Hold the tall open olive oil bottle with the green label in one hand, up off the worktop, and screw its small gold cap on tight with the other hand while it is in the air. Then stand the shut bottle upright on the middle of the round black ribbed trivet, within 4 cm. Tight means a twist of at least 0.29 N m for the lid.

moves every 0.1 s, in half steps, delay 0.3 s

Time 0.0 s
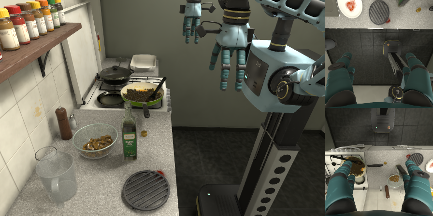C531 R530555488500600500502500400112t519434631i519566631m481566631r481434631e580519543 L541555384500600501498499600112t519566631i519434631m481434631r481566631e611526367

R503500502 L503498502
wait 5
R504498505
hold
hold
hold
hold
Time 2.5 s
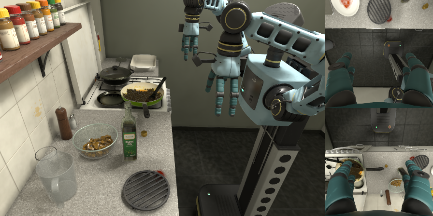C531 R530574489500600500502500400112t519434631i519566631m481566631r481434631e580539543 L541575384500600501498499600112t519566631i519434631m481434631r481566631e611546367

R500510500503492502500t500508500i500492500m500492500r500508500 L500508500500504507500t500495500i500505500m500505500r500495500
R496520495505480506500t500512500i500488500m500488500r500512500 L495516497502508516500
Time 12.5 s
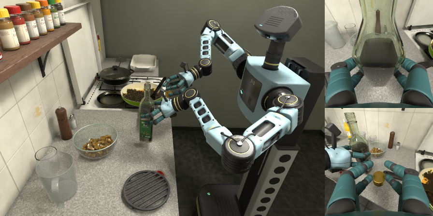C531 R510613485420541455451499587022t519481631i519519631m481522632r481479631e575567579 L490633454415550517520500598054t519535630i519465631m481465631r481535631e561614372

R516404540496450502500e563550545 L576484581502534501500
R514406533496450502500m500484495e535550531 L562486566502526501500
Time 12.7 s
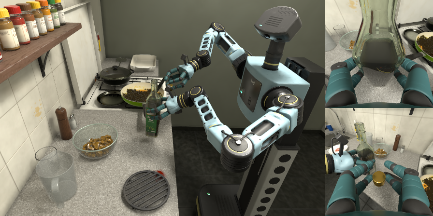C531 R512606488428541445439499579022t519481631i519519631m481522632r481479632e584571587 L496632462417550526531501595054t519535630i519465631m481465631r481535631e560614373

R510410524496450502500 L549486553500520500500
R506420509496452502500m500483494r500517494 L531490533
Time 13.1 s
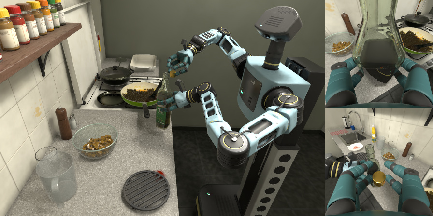C531 R514592494446541427420499559022t519481631i519519631m481522632r481479632e593579593 L507630474423549540546501589054t519535630i519465631m481465631r481535631e558614377

R497452486497472501500m500483494r500518494 L507494500
R499468487497484501500m500482494
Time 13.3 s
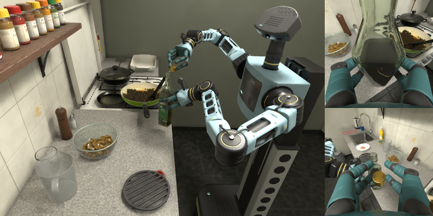C531 R515586495456540420412500548022t519481631i519519631m481521632r481479632e591579593 L509630477424550541548501588054t519535630i519465631m481465631r481535631e557614378

R501480491499492502500r500518493
Rm500482493
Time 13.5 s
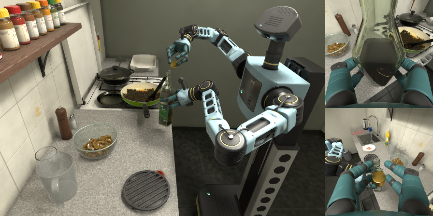C531 R514581493464540416408500539022t519481631i519519631m481521631r481479632e588578591 L509629477424550542548501588054t519535630i519465631m481465631r481535631e557614378

Rm500481493r500519493
R504498498
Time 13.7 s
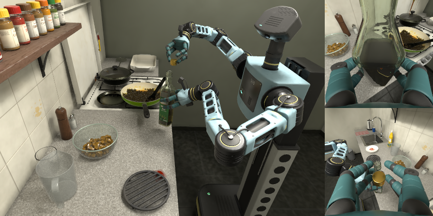C531 R514579493466539414407500537022t519481631i519519631m481521631r481479632e587578590 L509629477424550542548501588054t519535630i519465631m481465631r481535631e557614378

hold
hold
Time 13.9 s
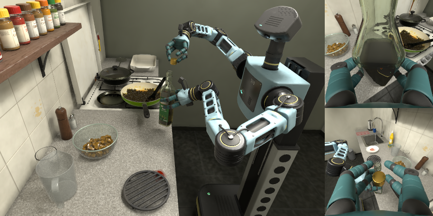C531 R514579493467539414407500536022t519481631i519519631m481521631r481479631e586577590 L509629477424550542548501588054t519535630i519465631m481465631r481535631e557614378

Rm500480493r500520493
Rr500520492
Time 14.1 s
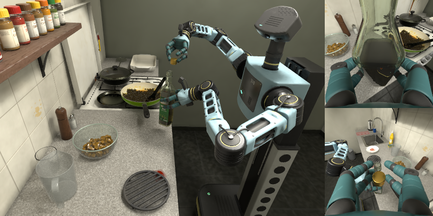C531 R514579492467539414407500536022t519481631i519519631m481521631r481479631e586577590 L509629477424550542548501588054t519535630i519465631m481465631r481535631e557614378

R505498496m500480492 L505494496
R506498495m500479492
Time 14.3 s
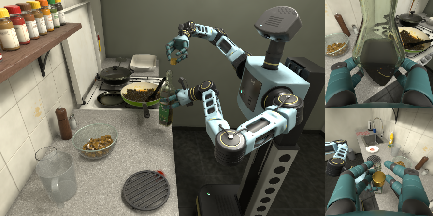C531 R514579492467539414407500536022t519481631i519519631m481521631r481479631e586577590 L509629477424550542548501588054t519535630i519465631m481465631r481535631e557614378

Rr500521492 L503494495
L503496495
hold
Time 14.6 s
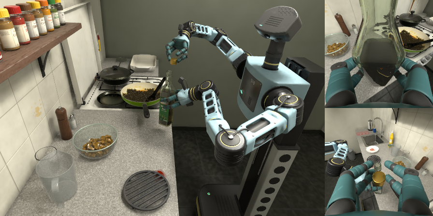C531 R514579492467539414407500536022t519481631i519519631m481521631r481479631e586577590 L509629477424550542548501588054t519535630i519465631m481465631r481535631e557614378

Rm500478492
Rr500522491
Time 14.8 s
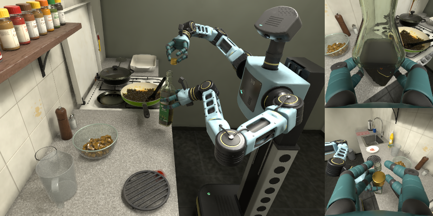C531 R514579492467539414407499536022t519481631i519519631m481521631r481479631e586577590 L509629477424550542548501588054t519535630i519465631m481465631r481535631e557614378

R503500492497500501500m500478491
R501502481492500502500m500477491
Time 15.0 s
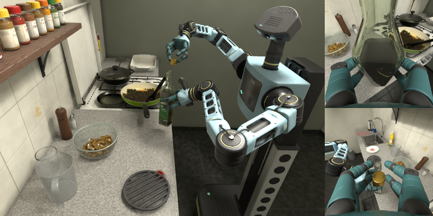C531 R514579492467539414407499536022t519481631i519519631m481521631r481479631e586577590 L509629476424550542548501588054t519535630i519465631m481465631r481535631e557614378

R499506466485498504500
R492512451477498509500r500523491
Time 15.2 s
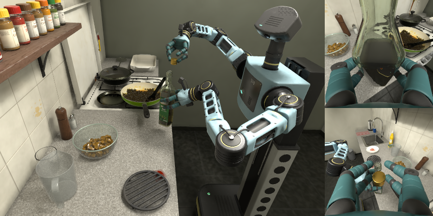C531 R514579492467539414407500536022t519481631i519519631m481521631r481479631e586577590 L509629476424550542548501588054t519535630i519465631m481465631r481535631e557614378

R487514445473500511500
R484516446471502511500m500476491
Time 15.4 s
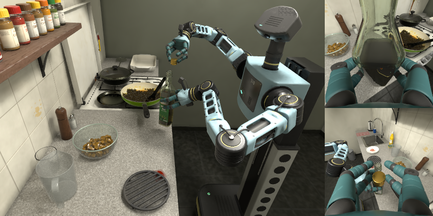C531 R514579490467537413407500536022t519481631i519519631m481521631r481479631e585578590 L509629476424550542548501588054t519535630i519465631m481465631r481535631e557614378

R487514455474502509500m500476490r500523490
R491512467r500524490
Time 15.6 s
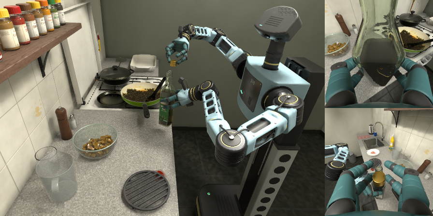C531 R513580486466530411406500535022t519481631i519519631m481521631r481479631e583579589 L509629476424550542548501588054t519535630i519465631m481465631r481535631e557614378

R497510476492500504500
R498506482m500475490e485496490
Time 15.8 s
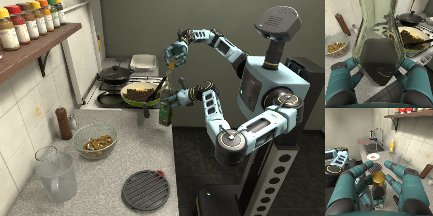C531 R511581482465521409407500536022t519481631i519519631m481521631r481479631e580581588 L509629476424550542548501588054t519535630i519465631m481465631r481535631e557614378

R500502483503500499500
R500500483512500496500
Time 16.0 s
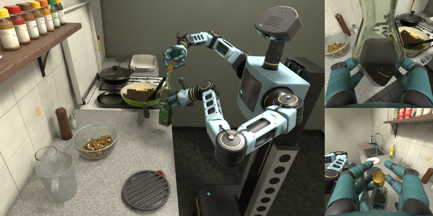C531 R510582479465517408407501536022t519481631i519519631m481521631r481479631e578582588 L509629476424550542548501588054t519535630i519465631m481465631r481535631e557614378

R500500486523500491500r500525490
R501500488528500490500m500474489r500525489 Lt500467490i500550475m500550475
